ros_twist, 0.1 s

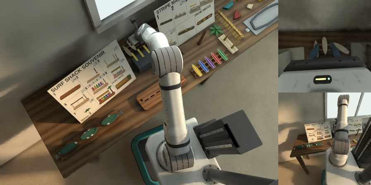R -5 -695 110, 17 -48 -86, -95 -31 -1, 41. Base. Camera 207 -57 1184, -11 -28 -96, -93 38 -1

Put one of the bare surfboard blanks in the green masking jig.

twist: {linear: {x: -0.008, y: 0.002, z: -0.025}, angular: {x: 0.00, y: 0.00, z: 0.00}}
gripper: {position: 0.037}
cmd_vel: {linear: {x: 0.000, y: 0.000}, angular: {z: 0.00}}
